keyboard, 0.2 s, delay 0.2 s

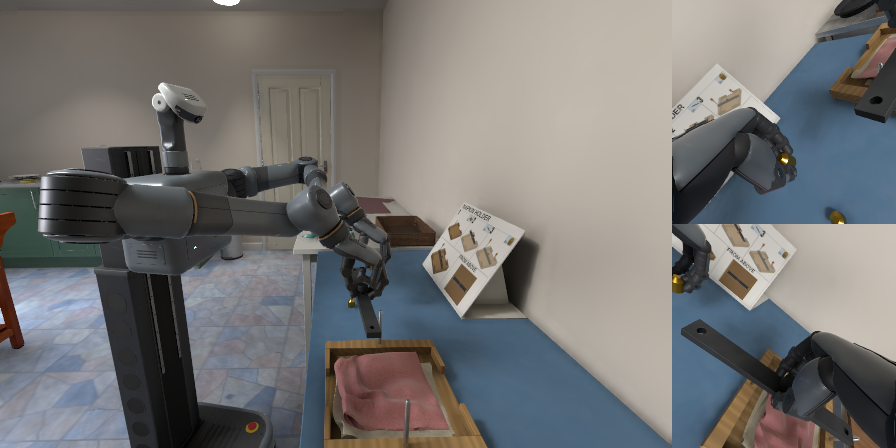R 58 319 653, 1 100 0, 100 -1 5, 20, tips 15 27 123, 25 63 125, 6 64 124, -14 42 56. L 108 351 892, 0 100 0, -95 0 31, 13, tips 17 -31 123, 25 -60 124, 6 -60 124, -13 -55 121. Base. Camera 502, 0 25 97, 100 0 0

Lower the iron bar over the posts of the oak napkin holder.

R> d17 f4 s34 x15 L> a3 r5 s23 q3 x12
